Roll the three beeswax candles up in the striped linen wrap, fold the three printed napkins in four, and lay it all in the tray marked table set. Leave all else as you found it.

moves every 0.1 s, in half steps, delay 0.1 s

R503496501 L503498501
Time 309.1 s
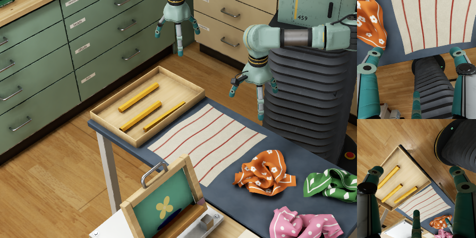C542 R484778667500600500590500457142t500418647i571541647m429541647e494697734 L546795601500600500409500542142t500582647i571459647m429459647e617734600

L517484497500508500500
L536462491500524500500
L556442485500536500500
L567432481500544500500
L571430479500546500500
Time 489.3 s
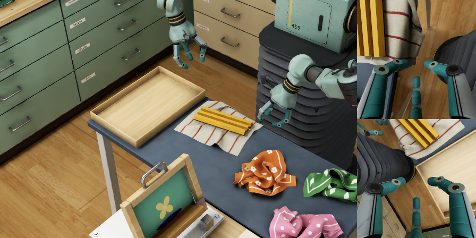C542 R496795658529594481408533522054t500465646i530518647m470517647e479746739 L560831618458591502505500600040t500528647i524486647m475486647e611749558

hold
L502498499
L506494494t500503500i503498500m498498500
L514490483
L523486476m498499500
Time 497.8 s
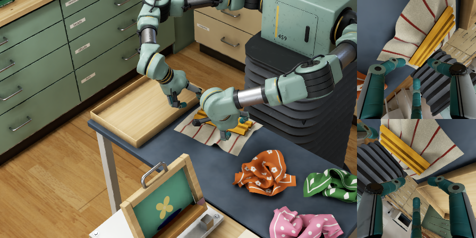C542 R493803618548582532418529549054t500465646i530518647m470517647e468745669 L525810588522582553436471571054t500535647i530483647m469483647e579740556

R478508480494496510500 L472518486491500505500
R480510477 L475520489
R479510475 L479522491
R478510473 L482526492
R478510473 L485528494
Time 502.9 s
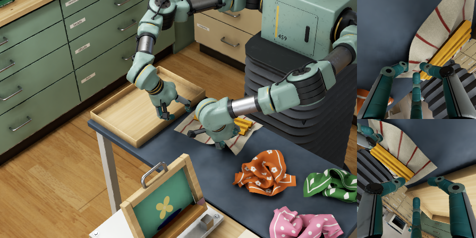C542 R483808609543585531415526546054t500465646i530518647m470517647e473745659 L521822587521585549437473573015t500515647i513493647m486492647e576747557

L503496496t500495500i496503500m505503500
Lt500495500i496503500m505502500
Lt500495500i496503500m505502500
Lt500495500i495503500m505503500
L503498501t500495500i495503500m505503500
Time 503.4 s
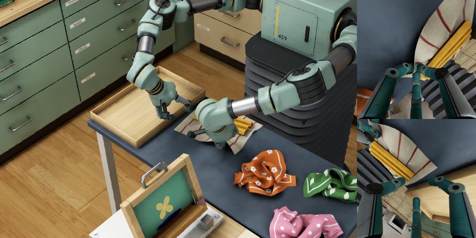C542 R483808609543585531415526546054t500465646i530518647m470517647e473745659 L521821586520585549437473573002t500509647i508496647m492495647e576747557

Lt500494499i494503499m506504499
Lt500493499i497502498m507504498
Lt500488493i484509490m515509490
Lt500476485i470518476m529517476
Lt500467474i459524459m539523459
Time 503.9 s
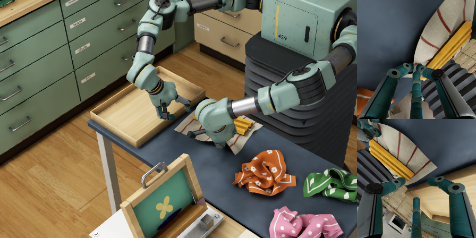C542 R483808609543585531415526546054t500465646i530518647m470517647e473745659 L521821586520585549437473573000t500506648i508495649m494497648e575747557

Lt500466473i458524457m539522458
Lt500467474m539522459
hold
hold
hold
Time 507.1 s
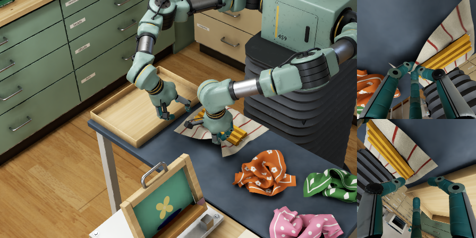C542 R483808609543585531415526546054t500465646i530518647m470517647e473745659 L517814580510596527435486574000t500503645i510497650m498493647e577735558

L520490519
hold
hold
hold
hold
hold
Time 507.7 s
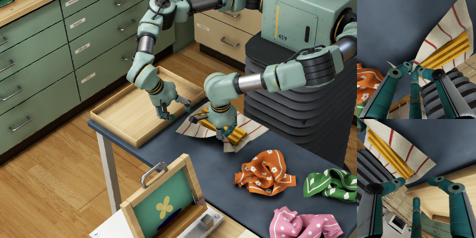C542 R483808609543585531415526546054t500465646i530518647m470517647e473745659 L519813583507597525432487572000t500503645i510497650m498493647e580731557

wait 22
L504496503
R509500495500504500500 L510494506498498505500
R512504489500510500500 L519492513497496511500
R515506482500514500500 L523490517497494515500
R517508481500516500500 L525490520498494517500
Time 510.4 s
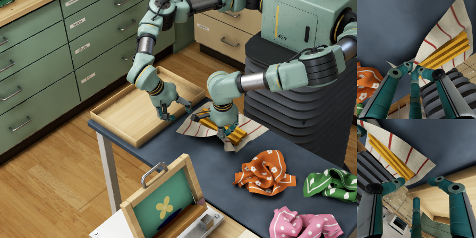C542 R484808608544585529417526549054t500465646i530518647m470517647e473746659 L520813584504597524432485571000t500503645i510497650m498493647e582730556

R517508481500516500500 L525492520500494516500
R515508482500516500500 L525494520500494516500
R515510485 L525496520498494517500
R513508486 L525498520496492518500
R513508486 L524500519495492519500
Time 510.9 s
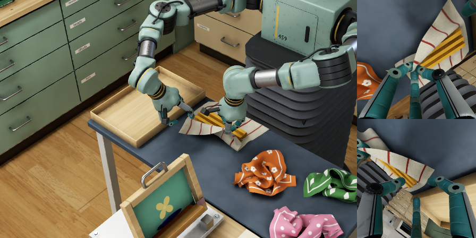C542 R487810604547585525422526557054t500465646i530518647m470517647e473749658 L524812588492597522431478569000t500503646i510498650m498493647e590728552

R513508486 L524502519495492519500e528486489
R514510488 L524504519496494521500
R512510489 L524506519496494521500
R510510490 L524508519496494521500
R509508491 L521508518495494519500
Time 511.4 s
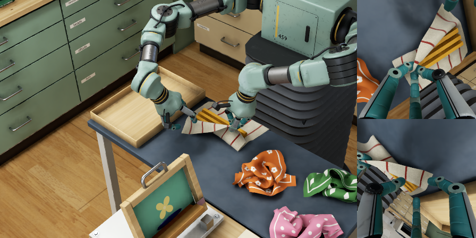C542 R489813601547585525422526557054t500465646i530518647m470517647e474751655 L528813591477596518431471566000t500503646i510498650m498493647e596725550

L515506515496494514500
R506502499
hold
L504498503501500502500
hold
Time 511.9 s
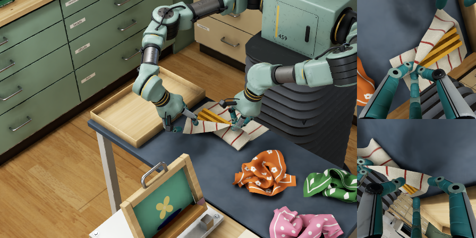C542 R489814600547585525422526557054t500465646i530518647m470517647e475752654 L530814593470594515431468565000t500503646i510498650m498493647e598725549

hold
hold
hold
hold
R519498496501496497500t500498500i502501500m498501500
R535500489503492494500
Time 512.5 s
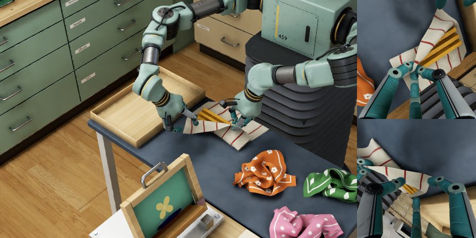C542 R490814600547585525422526557054t500465646i530518647m470517647e475752654 L530814593470594516431467565000t500503646i510498650m498493647e599725548

R549504484504488491500
R551506485504486491500
R548508487505484493500
R543508492505484493500
R539510496506486490500
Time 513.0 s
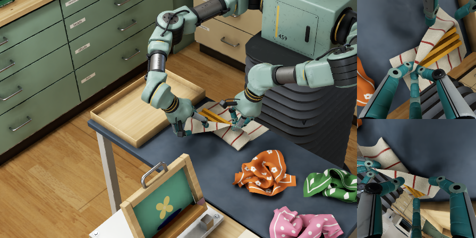C542 R498815597549581532419529551058t500463646i532519647m468518647e479753648 L530814593470594516431467565000t500503646i510498650m498493647e599725548

R537510500504486491500
R531514503503490494500
R529516507
R525518509
R523516512
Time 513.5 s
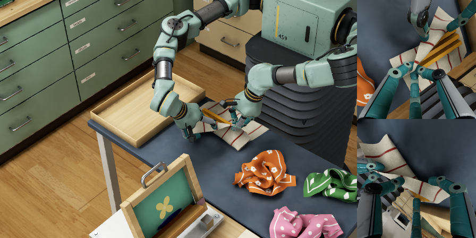C542 R504818597550578537417532546058t500463646i532519647m468518647e482756644 L530814593470594516431467565000t500503646i510498650m498493647e599725548

R520510516
R521502521
R522498522
R522498522
R518498520
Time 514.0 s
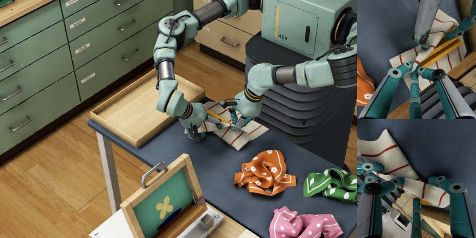C542 R508820600550578537417532545058t500463646i532519647m468518647e480757646 L530814593470594516431467565000t500503646i510498650m498493647e599725548

R514498517
R504498516 L501498502
R492496518
R479496521
R473494525
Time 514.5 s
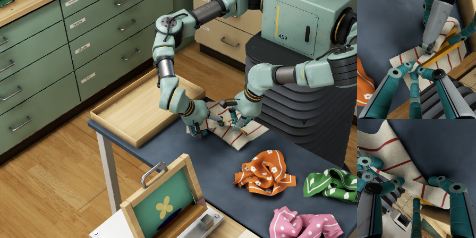C542 R509820603550578537417532546058t500463646i532519647m468518647e478758650 L530814593470594516431467565000t500503646i510498650m498493647e599725548

R468494525
R467492523
R465492520
R466492517
R475494512
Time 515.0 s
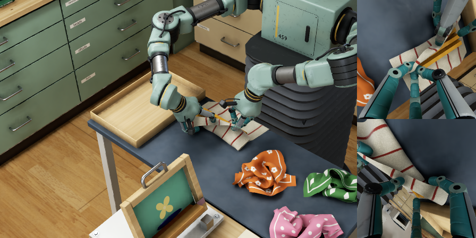C542 R502819607550578537417532545058t500463646i532519647m468518647e475756654 L530814593470594516431467565000t500503646i510498650m498493647e599725548

R486496508
hold
hold
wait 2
R503498510
R504498519
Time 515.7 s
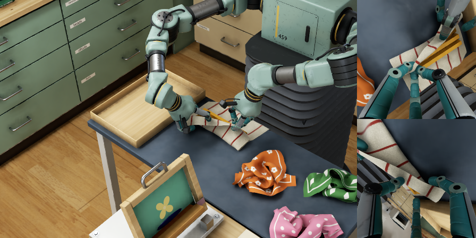C542 R499819608550578537417532546058t500463646i532519647m468518647e475755655 L530814593470594516431467565000t500503646i510498650m498493647e599725548

R503498526502498499500
R502498529
hold
R502498512
hold
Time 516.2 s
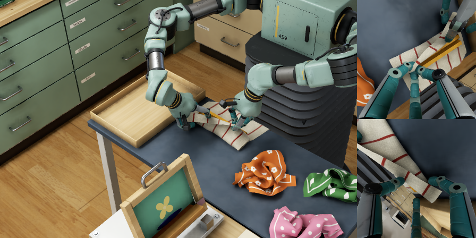C542 R499819612550577538417532545058t500463646i532519647m468518647e473755658 L530814593470594516431467565000t500503646i510498650m498493647e599725548

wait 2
R501498502t500504499i495497499m505497499
Rt500512497i484491495m516491495
Rt500520493i475486489m525485489
Rt500519494i477487490m523487490
Rt500510498i489494497m511494497
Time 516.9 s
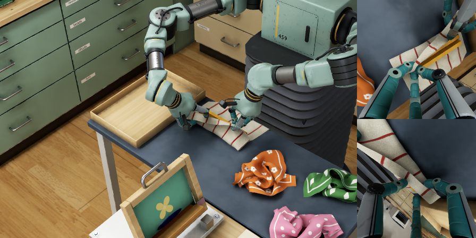C542 R499819612550577539417532545030t500474643i519511642m481511642e473755658 L530814593470594516431467565000t500503646i510498650m498493647e599725548

R500496500t500501502i501500503m499501503
Rt500497503i505503505m496503505
R500496500t500496503i507504505m493504505
R500496500t500492503i510506505m490506505
Rt500491503i512507504m488507504
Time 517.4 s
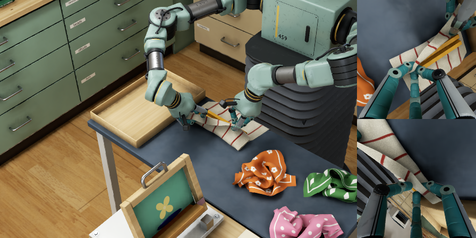C542 R499819612550577539417532545015t500481643i513507642m488507642e473755658 L530814593470594516431467565000t500503646i510498650m498493647e599725548

Rt500492502m490506503
hold
Rt500500501i501500500m500500501
Rt500507498i493496498m508495497
R501498502t500514495i483491493m518490492
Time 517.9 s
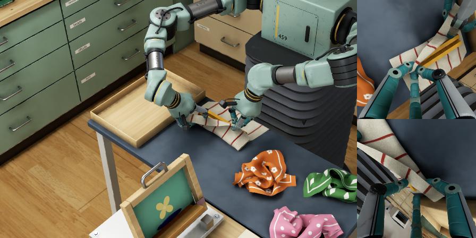C542 R499819612550577539417532545040t500472646i524514646m476514647e473755658 L530814593470594516431467565000t500503646i510498650m498493647e599725548

Rt500519492i477487488m523486487
Rt500516493i480489489m519489489
R501496502t500510496i488493494m511493494
R500496500t500505499i491496497m509497497
hold
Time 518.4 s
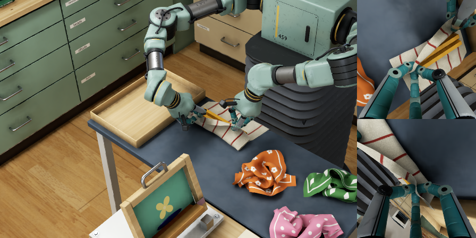C542 R499819612550577539417532545000t500490640i507502639m493502639e473755658 L530814593470594516431467565000t500503646i510498650m498493647e599725548

Rt500504499i492497497m508498497
Rt500502500i495499499m505499499
Rt500501501i496500500m504500500
R501496502i497501501m502501501
R500496500t500502500i495499499m504499499
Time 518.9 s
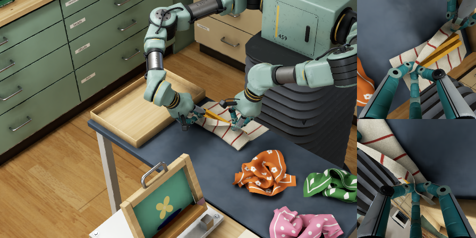C542 R498819612550577539417532545001t500490643i508503642m493502642e473755658 L530814593470594516431467565000t500503646i510498650m498493647e599725548

Rt500509496i487494493m512495493
R500496500t500511495i485492491m515493491
Rt500509496i486493492m514494492
Rt500508496i488494493m512495493
Rt500506497i490495494m510496494
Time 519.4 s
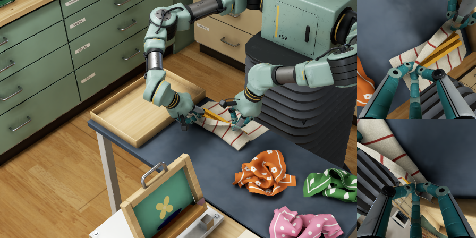C542 R498819611550577539417532545000t500491644i507503643m493502643e473755657 L530814593470594516431467565000t500503646i510498650m498493647e599725548

Rt500513493i482491488m518492488
R501498502t500516490i478488483m522489483
R500498500t500522485i471485475m529485475
Rt500524483i470484472m530484472
R500496500
Ri469484472
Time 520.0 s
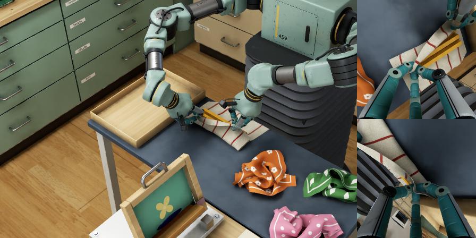C542 R497818611550577539417532545000t500493643i507504643m494500642e473755657 L530814593470594516431467565000t500503646i510498650m498493647e599725548

hold
hold
Rm531487473
hold
hold
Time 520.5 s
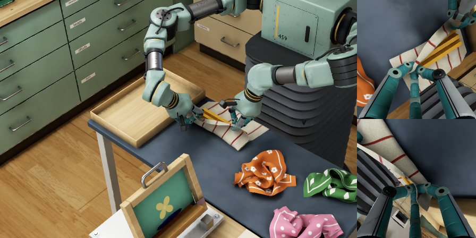C542 R497818611550577539417532545000t500492644i506504643m493499643e473755657 L530814593470594516431467565000t500503646i510498650m498493647e599725548

hold
hold
Rm532487472
hold
hold
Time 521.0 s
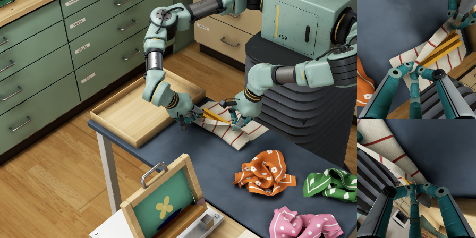C542 R497818611550577539417532545000t500493644i505504642m492499643e473755657 L530814593470594516431467565000t500503646i510498650m498493647e599725548

hold
hold
hold
hold
hold
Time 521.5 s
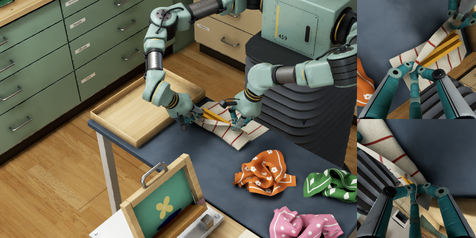C542 R497818611550577539417532545000t500493644i505504642m492499643e473755657 L530814593470594516431467565000t500503646i510498650m498493647e599725548

hold
Rm533487471
hold
hold
Ri473482474
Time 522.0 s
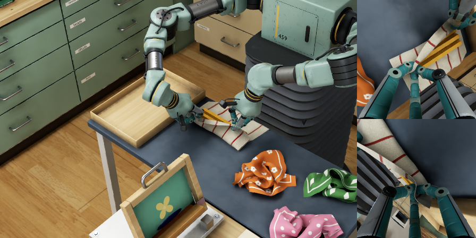C542 R497818611550577539417532545000t500492644i503505642m491498643e473755657 L530814593470594516431467565000t500503646i510498650m498493647e599725548

hold
hold
Rt500524483
hold
hold
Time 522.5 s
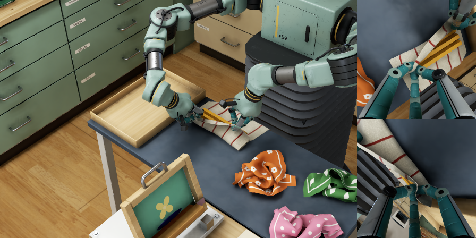C542 R497818611550577539417532545000t500493643i502506642m491497643e473755657 L530814593470594516431467565000t500503646i510498650m498493647e599725548

hold
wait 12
R504494507491500509500 L503498501498500501500
R507488512485500518500 L503498501497502502500
R509484516477500524500 L504498503494502501500
R509482516473500526500 L504498503494502501500
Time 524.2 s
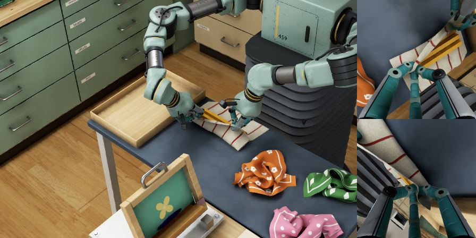C542 R498818612547580536415530544000t500493643i501506641m491497643e472754659 L530814593469594515432467565000t500503646i510498650m498493647e598725548

R511484515473502526500 L505498502492502502500
R511486515473502526500 L504498500493502504500e496494505
R511490515473502526500 L504500500493502504500e494492506
R512492516473500526500 L504500500493502504500
R512494516473500526500 L504500500490502503500
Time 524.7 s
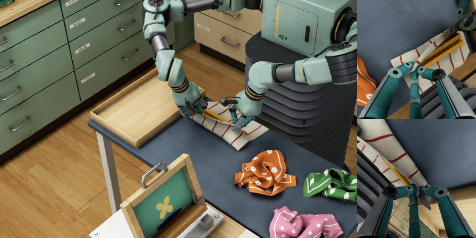C542 R499816614532593520411522540000t500493643i501506641m491497643e467751671 L531814593468594512433469568000t500503646i510498650m498494647e597723550

R512494516474500524500 L505500502487504505500
R513496515474500524500 L508500502485504506500
R513496515473500522500e491510537 L509502504483504507500
R512498516473500522500 L510502506484504509500
R512500516473502522500 L510502506484504509500
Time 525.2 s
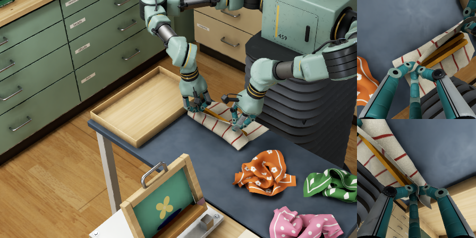C542 R500816616515599502408513536000t500493643i501506641m491497643e465750680 L531815593465594505436473572000t500503646i510498650m498494647e595721551

R512500516474502524500 L510502506483504507500
R513500515474502524500 L510502506483504507500
R512500514473500522500 L510504506483504507500
R511502515474500519500 L510504506482504505500m535526460e475494516
R511504515476502518500 L510504506484504504500e474492519
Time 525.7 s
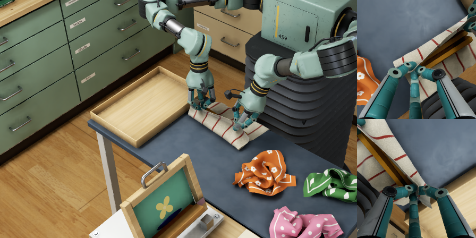C542 R502816618500599483407506535000t500493643i501506641m491497643e463752686 L532816594460592495440478577000t500503646i510498650m499494647e592721553

R511506515478502517500 L511504508484504504500e474494519
R510508513478502517500 L513506507486504503500
R510508513477502515500 L513508507485504502500
R509508511475502516500 L512508505485504502500
R509508511477502515500 L510506506485504502500
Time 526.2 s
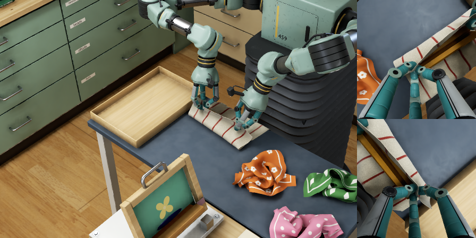C542 R504817620489594466406501535000t500493643i501506641m491496643e463754690 L533817595458590487443485581000t500503646i510498650m499494647e587720557

R505506509484502512500 L509504504
hold
hold
L506500499498500501500
hold
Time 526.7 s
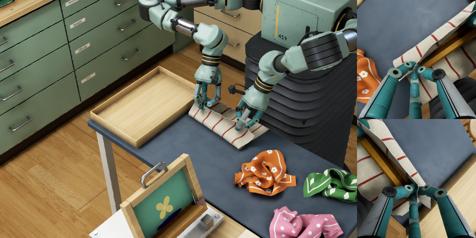C542 R504818621483588456407499536000t500493643i500506641m491496643e462757692 L534818596457588482445489583000t500503646i511498650m499494647e583720559

hold
hold
hold
hold
hold
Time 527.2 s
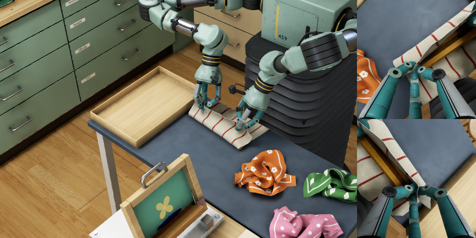C542 R505818621482588456407499536000t500493643i500506641m491496643e462757692 L534818596456588482445490583000t500503646i511498650m499494647e583720559

hold
hold
hold
R503498501500500500500 L503498501
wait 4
R503498501500500500500
hold
hold
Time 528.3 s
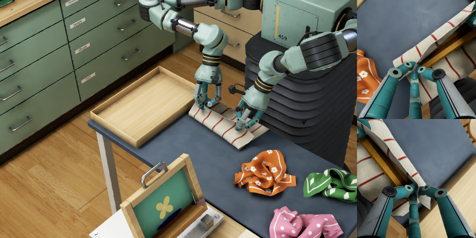C542 R505818621483588455406500535000t500493643i500506641m491496643e462757692 L534818596456588482445490583000t500503646i511498650m499494647e583720560

hold
Rt500522484i477481476m533489472 Lt500471478i456521458m534524463
R501500502501500502500t500513491i487486487m523494484 Lt500483487i468514474m522517478
R499502503504502503500t500497500i505497501m504504498 L503498498t500504497i492501491m500504494
Rt500488503i516503505m492511503 Lt500516501i506492497m486496500
Rt500487503i518504505m490513503 Lt500517502i507490498m483494501
Rt500488503i515505504m491512504 Lt500516503i508490500m482494503
Rt500496501i506503502m496506502 Lt500505500i505496500m492497501
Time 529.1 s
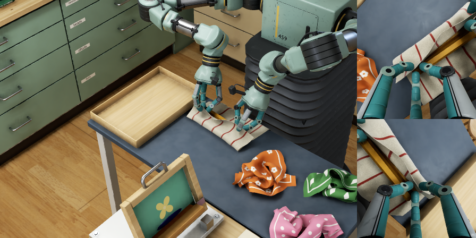C542 R504819621482588457407499536019t500482646i515508646m484506645e463757691 L534819596457588482445490583019t500519646i515491646m486491646e583720559

Li501500500m498500500
Ri499500500m501500500 Lt500498500
Rt500501500 Lm502501500
hold
R504498500 L501498502
hold
R504500500
L503500501
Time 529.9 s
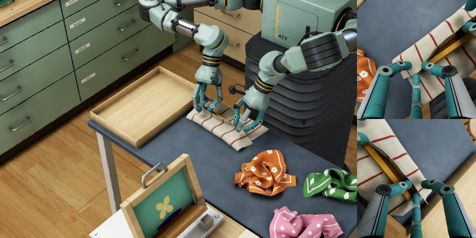C542 R505819621482588457407498536025t500480647i518510647m483510647e463757691 L534818596457588482445490583024t500520647i517490646m483490647e583720560

L503500501
hold
R504500500 L501498502
L501498502
hold
